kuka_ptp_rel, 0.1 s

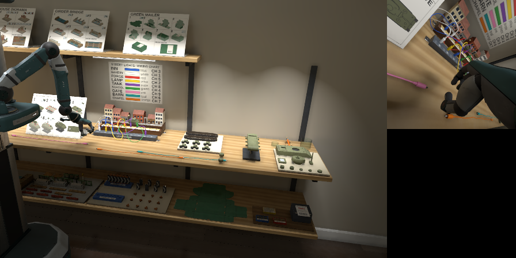R joints -48 46 133 -41 -22, 354 334 76, 25 -5 -97, 41 91 5, 12, tips 17 28 107, 18 66 107, 6 44 74. Torso joints 787. Base. Camera 1280 -1374 822, -12 93 -35, 99 15 4

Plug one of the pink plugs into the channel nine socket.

PTP_REL {A1 -0.38, A2 1.97, A3 -0.07, A4 -1.50, A5 -1.75}
GRIP(12.5)
